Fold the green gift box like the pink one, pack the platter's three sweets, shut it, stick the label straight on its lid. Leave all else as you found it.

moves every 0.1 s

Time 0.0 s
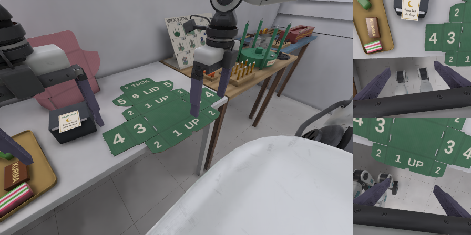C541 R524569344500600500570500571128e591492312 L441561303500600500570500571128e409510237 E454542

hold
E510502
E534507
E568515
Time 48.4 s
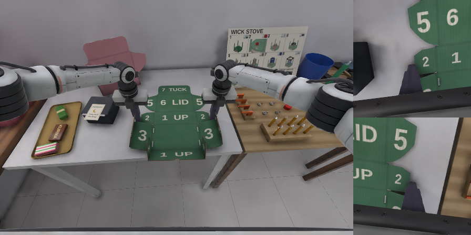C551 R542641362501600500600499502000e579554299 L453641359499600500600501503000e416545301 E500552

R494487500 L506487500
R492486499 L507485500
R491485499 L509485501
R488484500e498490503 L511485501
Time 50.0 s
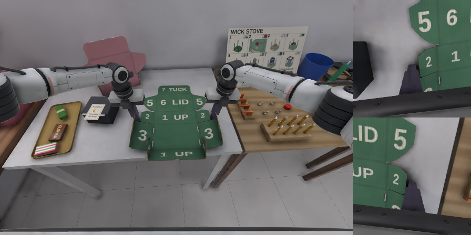C551 R543641362493600499600507503000e582554298 L452641359507600500600493503000e411545300 E500552

R492498500 L509496501500500499500
R492495500500500502500 L508494500500500498500
R495492500500500504500 L505493500500500497500
R492489500500500506500 L508490500501500495500
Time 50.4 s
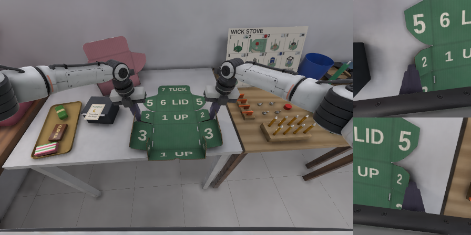C551 R540638362489599499599511503000e583554298 L456638359510599500599490503000e411545300 E500552

R489486500500500507500e507494499 L511487500501500493500
R485485499500500509500e507493500 L514486501500500491500
R483487499500500510500e507499498 L517487501500500489500
R482490499499500511500 L518490500500500489500
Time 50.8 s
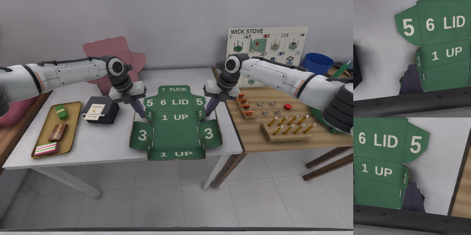C551 R533632361476597499597524503000e586552298 L462632359525597501597475503000e408544299 E500552

R481493500499500511500 L519492500500500490500
R481496500500500510500 L519495501500500490500
R482499499500500510500 L518499501501500489500
R482502499500500511500 L518503501501500488500e497510496
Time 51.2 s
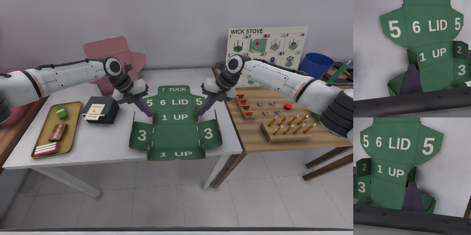C551 R526631361463593499593538503000e586555297 L469631360538593501593462503000e406547297 E500552

R481505500500500511500 L519505501500500489500
R480507499499500507500 L520506500500500494500
R479507499500500501500 L521506500
R477506499500500497500 L522507501500500503500
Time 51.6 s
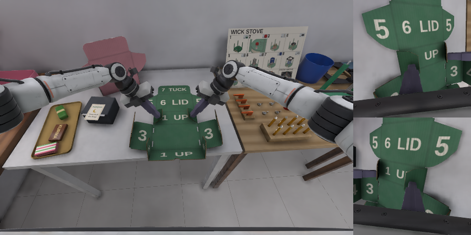C551 R516634361454589499589546503000e583559297 L479634360546589501589454503000e409551298 E500552

R478508499500500495500 L522509501500500505500
R485511500 L516511501
R493513500 L507512500500500501500
R498509500 L502508500
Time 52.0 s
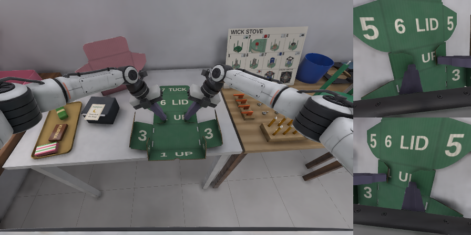C551 R510638361457590498590543503000e576561298 L485638360542591501590458503000e416553300 E500552

L500504500
hold
hold
R512485501500500496500 L488485500500500503500
R524470501501500493500e519476504 L476469499500500507500e483472502
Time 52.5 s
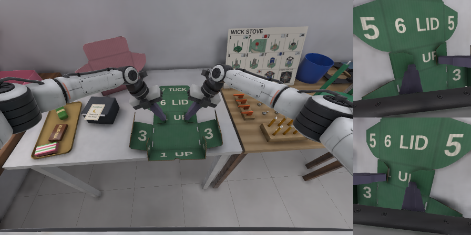C551 R512636360459591498591541502000e577559298 L483636360541591501591459503000e415552300 E500552

R530464501501500488500 L470463499500500512500e487465502
R529470501500500484540 L471469500499500516540e501467505
R518483508498500481500 L481483507497500519500e527478511
R506496513496499479500 L493496512495501521500
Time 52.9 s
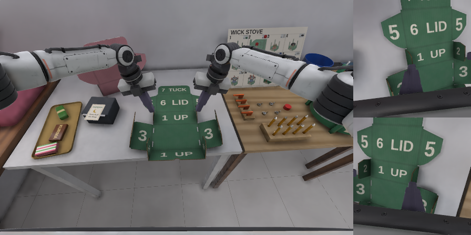C551 R523624363481598499598519502000e577547302 L471624361519598500598481503004e416539302 E500552

R501501514496499480500 L499502513495501520500
R500500509498500487500 L500500509497500513500
R499499502500500495500
hold
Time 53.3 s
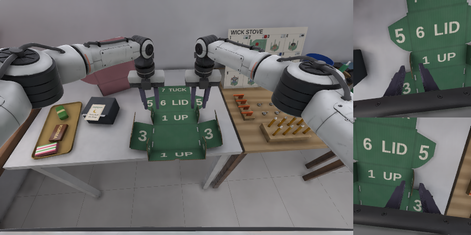C551 R524624366500600494600500502040e558545304 L471624365500600495600500503040e434540305 E500552

hold
L500501500
hold
hold
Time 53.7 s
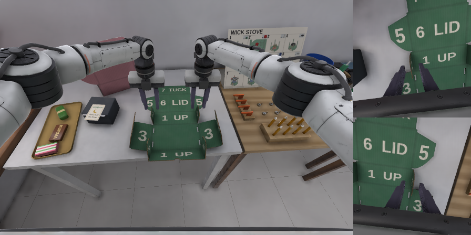C551 R524624366500600495600500503040e558545304 L471624365500600495600500503040e434540305 E500552

R500515500 L500515500
R500530500 L500529500
R500536500 L500535500
R500531500 L500531500
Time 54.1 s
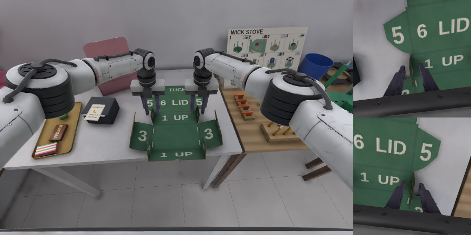C551 R524635366500600494600500503040e554551303 L471635364500600495600500503040e437546304 E500552

R500518500 L500519500
R500506500 L501506500
hold
R500500500500500500460 L500500500500500500460
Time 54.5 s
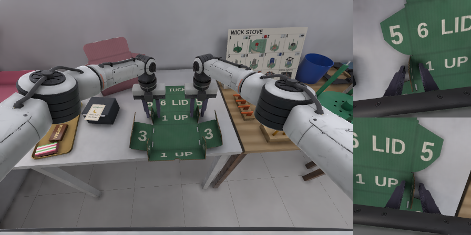C551 R524640366500600495600500503040e551554302 L471639364500600495600500503040e439549304 E500552

hold
hold
hold
hold
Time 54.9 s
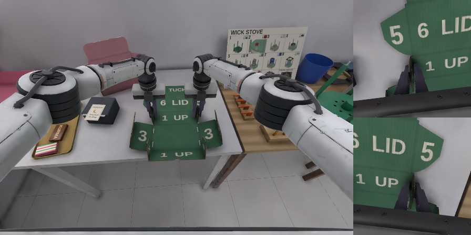C551 R524639366500600495600500503017e551554302 L471639365500600495600500503012e439549304 E500552

hold
hold
hold
R501499500503501500500 L501499499503501500500
R502498496506501500500 L502498498506501500500
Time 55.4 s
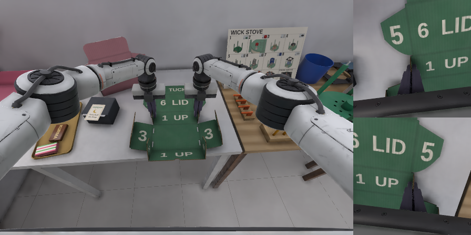C551 R524639366500600496600500503002e554553302 L471639364500600497600500503002e437548304 E500552

R503498496508501500500 L502498497508501500500e475484502
R501498497509501501522 L501498498509501500500
R501496498514500501500e540491497 L499496498514500501500
R501494497518500501500e540487496 L499494497519500501500
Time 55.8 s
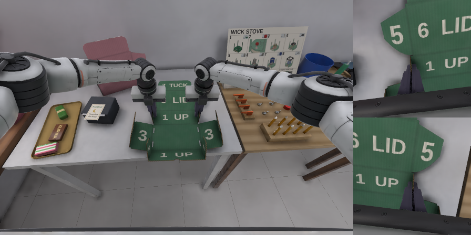C551 R524637365500599513600500502002e573550302 L472637364499599513600501502002e426540304 E500552

R501494495521500501500 L499494495521501500500
R499493494525500501500 L499494494524501501500
R498491491517500501500 L500494492526501501500e482494495
R498490488497500501500e508499497 L501495492524501501500e482513495
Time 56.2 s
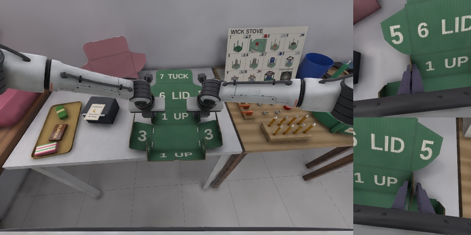C551 R525634362500591541600500501024e586547299 L471634361499590543600501502002e415532302 E500552

R500493490482500499500e490491505 L501496495520501500500
R500499492476500499500e476492510 L501498498514500500500
R499501495475500499500 L500499499508500500500
R500502496475500500500 L500500500506500501500
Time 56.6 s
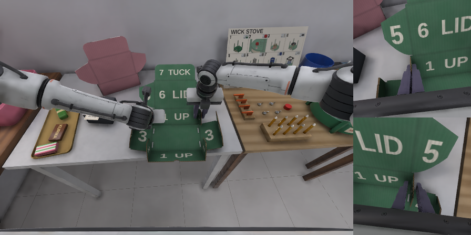C551 R525632358501599513600499501024e578545302 L472632359499576564600500501002e412537301 E500552

R499501496481500500476 L500500501505500501500
R499500497491500500500 L500500501503500500500
L500501502502500500500
R501500501500500500500
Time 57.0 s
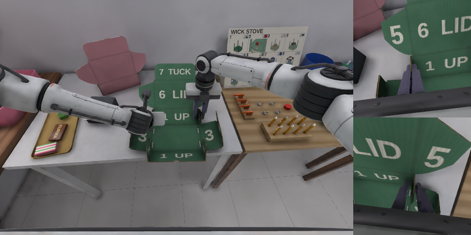C551 R524632357500600495600500501014e570548303 L472631358499574567600500501002e412539301 E500552

hold
L500501502
L500501502501500500522
hold
hold
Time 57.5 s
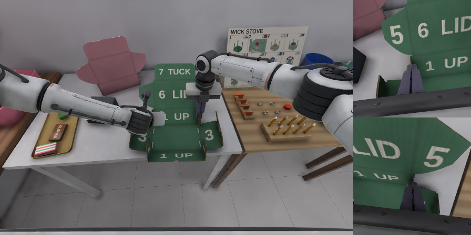C551 R524632357500600495600500502002e569548303 L472631358499574567600500501003e412539301 E500552

hold
hold
hold
R500500500504500500500 L500489492
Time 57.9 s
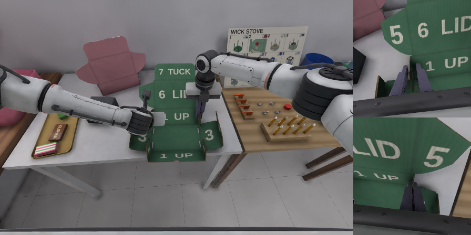C551 R524632357500600494600500502002e569548303 L472632358499573568600500501024e412539301 E500552

R500500498510500500500 L500469472
R501499496517500500500 L501458460500506503520
R502500493522500500500 L501464462498518507500e481464490
R501500491524500501500 L501475468495529511500e473467484
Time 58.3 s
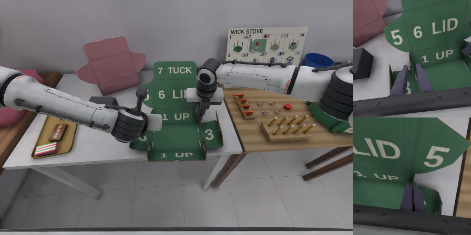C551 R525632355500598518600499501002e582545301 L472617344504574567599504489025e405528298 E500552

R500501490524499501500e527495491 L500483471494537514500e466477478
R499502490523499500500 L500489473494540515500e468484477
R499503491521500500500 L501495476495540515500e474487480
R500503493519500500500 L501501478494541514500e487481485
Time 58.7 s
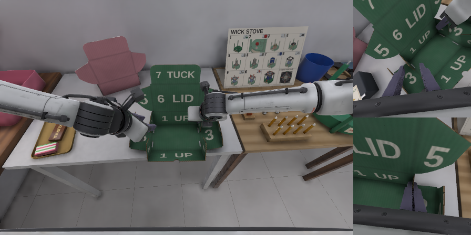C551 R525632351499586551600500502002e591545297 L472612332523582552574521436044e392520289 E500552

R500503494516500500500 L500505480494541515500
R500503496511500500500 L499506482495540515500
R500502499505500500500 L499506483495538514500
R500502500501500500500 L498505486495533512500
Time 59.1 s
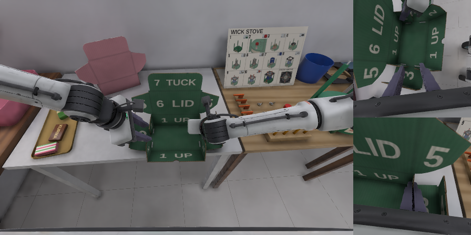C551 R524632349499576566600500502002e593550295 L472614324529591529519524405044e395508287 E500552

L499503492497519507500
hold
hold
L498506499e496508501
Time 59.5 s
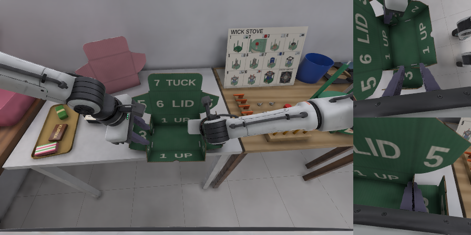C551 R524632349499575566600500502002e593550295 L472615322527594522501523403044e398505288 E500552

L497512498e492517502
L498512499e492518502
L499509502500501500500e495514502
L500505507e497510502
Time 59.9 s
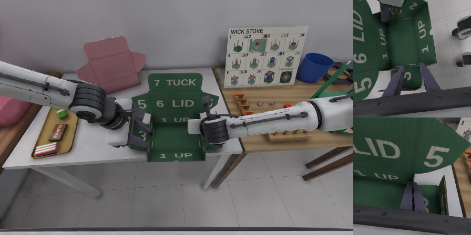C551 R524632350499575566600500502002e593550295 L471618322528594522501523403044e395511288 E500552

L499504512e497510502
L499505517e498513503
L498506522e499515504
L498508523e499519505
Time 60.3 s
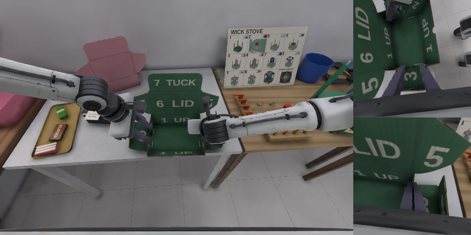C551 R524632350499575566600500502002e592550296 L471619329528594521501522402044e394515289 E500552

L498509523e499522505
L498511520e499521504
L498512517e501519504
L498513513e504515505
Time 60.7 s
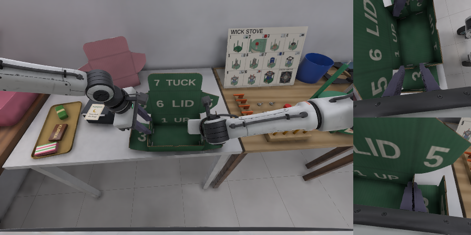C551 R524632350499575566600500502002e592550295 L471621337528594521501522402043e394524291 E500552

L499513510
L499510505
L499507500
hold
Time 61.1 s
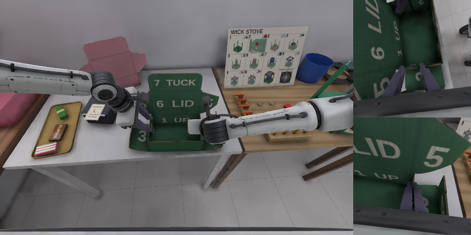C551 R524632350499575566600500502002e592550295 L471624341528593522501523403043e395526292 E500552

hold
L499506498498500501500
R500501501500500500522 L499506498497500501500
hold
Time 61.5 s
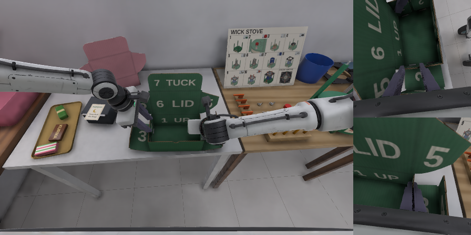C551 R524632350499575566600500502002e592550295 L471624341528594520501521402043e395526292 E500552

hold
hold
hold
hold
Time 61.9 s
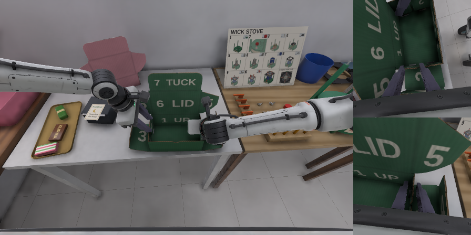C551 R524632350499575566600500502024e592550295 L471624341528594520501521402044e395526292 E500552

R500497498
R501479483499500501500
R504461469495499502516
R509459471485497504500
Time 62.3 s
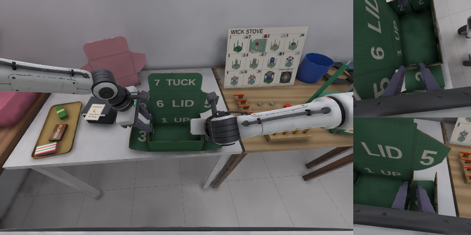C551 R525622340496579561600503503024e597546294 L471624341528594520501521402044e395526292 E500552

R513465479475495508540e538472478
R514468487470494514540e541488470
R516469492470493519540e536506468
R518479495475493523540e529520468
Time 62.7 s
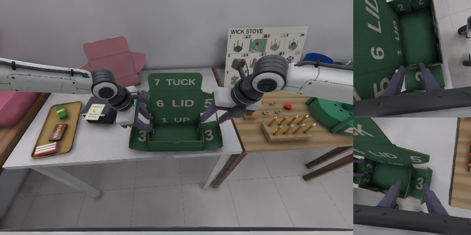C551 R531609335476593527597523506061e613540282 L471623341528594520501521402044e395526292 E500552

R520494498481493526540
R524518499490495525526
R526540499497497522500
R519537498501499514500
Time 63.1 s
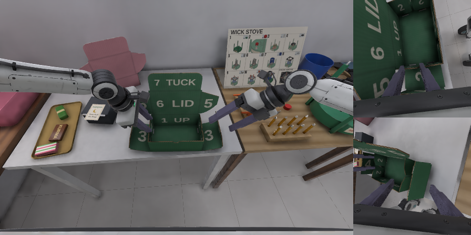C551 R543618334440580507580559507105e622551268 L471624341528594520501521402044e395526292 E500552

R508517499
L499506498499500500500
R500500501500500500500
hold
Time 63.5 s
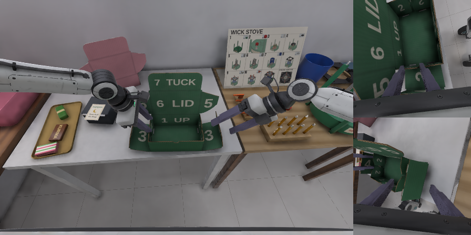C551 R543620334438578509578561508105e624553265 L471624341528594520501521402044e395527292 E500552

hold
R499500500
hold
hold
R499500500
